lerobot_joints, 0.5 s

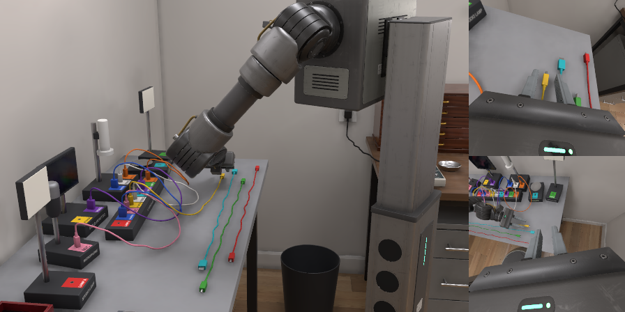R joints 62 61 -44 120 -70 -4 -88, 539 -271 344, 46 54 -71, 77 -64 0, 20. L joints 37 24 -72 88 -20 -19 -135, 521 -20 40, 39 -72 -57, -88 -47 0, 33. Torso joints 861. Base. Camera -517 1302 625, 57 -76 -31, -81 -59 -2
{"right_j1.pos": 62.2, "right_j2.pos": 60.5, "right_j3.pos": -44.2, "right_j4.pos": 119.5, "right_j5.pos": -69.8, "right_j6.pos": -4.0, "right_j7.pos": -88.4, "right_grip.pos": 18, "left_j1.pos": 36.6, "left_j2.pos": 23.7, "left_j3.pos": -72.0, "left_j4.pos": 88.3, "left_j5.pos": -19.6, "left_j6.pos": -18.5, "left_j7.pos": -135.0, "left_grip.pos": 30, "t1.pos": 860.9, "forward.pos": 0.0, "left.pos": 0.0, "turn_left.pos": 0.0}

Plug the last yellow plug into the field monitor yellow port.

{"right_j1.pos": 62.2, "right_j2.pos": 60.5, "right_j3.pos": -44.2, "right_j4.pos": 119.6, "right_j5.pos": -69.7, "right_j6.pos": -4.0, "right_j7.pos": -88.4, "right_grip.pos": 18, "left_j1.pos": 36.0, "left_j2.pos": 21.9, "left_j3.pos": -73.0, "left_j4.pos": 83.7, "left_j5.pos": -18.0, "left_j6.pos": -16.0, "left_j7.pos": -137.4, "left_grip.pos": 19, "t1.pos": 860.9, "forward.pos": 0.0, "left.pos": 0.0, "turn_left.pos": 0.0}
